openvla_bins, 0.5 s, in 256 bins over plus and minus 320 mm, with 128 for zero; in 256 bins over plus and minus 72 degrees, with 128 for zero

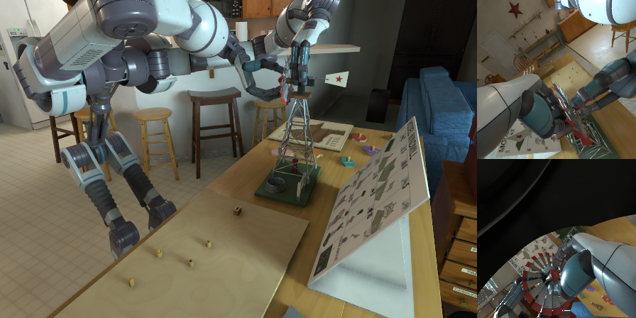R 128 -248 877, 91 17 -39, -10 98 19, 35, tips 21 30 153, 34 85 155, 9 86 155. L 188 -245 844, -1 92 38, 43 -34 84, 21, tips 22 -36 153, 30 -77 155, 5 -77 154. Camera 491, -2 -90 -44

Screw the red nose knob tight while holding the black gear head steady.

128 128 128 130 128 127 51 128 130 128 128 125 128 128 125 128 128 128 128 128 128 128 14 128 128 128 128 128 128 128 128 128
